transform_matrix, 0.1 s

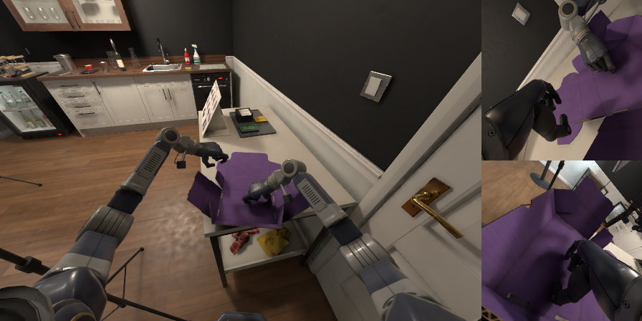R 524 -46 0, 1 1 -100, 2 100 1, 32, tips 16 15 107, 16 80 109, 6 44 74, -10 41 66, -21 39 59. L 638 128 121, 25 -21 -95, -23 94 -26, 13, tips 17 -26 106, 18 -65 107, 6 -43 73, -10 -40 65, -21 -39 59. Base. Head 3 40. Camera 113 3 591, 76 4 -64, 5 -100 0
right matrix: -1.000 0.017 0.013 0.524 0.017 1.000 0.011 -0.046 -0.013 0.012 -1.000 0.000; gripper: 0.032; thumb: 0.016 0.015 0.107; index: 0.016 0.080 0.109; middle: 0.006 0.044 0.074; ring: -0.010 0.041 0.066; little: -0.021 0.039 0.059
left matrix: -0.940 -0.231 0.252 0.638 -0.285 0.936 -0.205 0.128 -0.188 -0.265 -0.946 0.121; gripper: 0.013; thumb: 0.017 -0.026 0.106; index: 0.018 -0.065 0.107; middle: 0.006 -0.043 0.073; ring: -0.010 -0.040 0.065; little: -0.021 -0.039 0.059
base: 0.000 0.000 0.000
head: 0.050 0.701

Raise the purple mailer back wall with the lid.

right matrix: -1.000 0.017 -0.002 0.524 0.017 1.000 0.000 -0.046 0.002 0.000 -1.000 -0.020; thumb: 0.015 0.016 0.110; index: 0.014 0.084 0.112
left matrix: -0.950 -0.178 0.255 0.655 -0.227 0.958 -0.176 0.135 -0.213 -0.226 -0.951 0.093; gripper: 0.010; thumb: 0.017 -0.030 0.105; index: 0.018 -0.062 0.106; middle: 0.006 -0.043 0.072; ring: -0.010 -0.040 0.064; little: -0.021 -0.039 0.058
head: 0.049 0.701
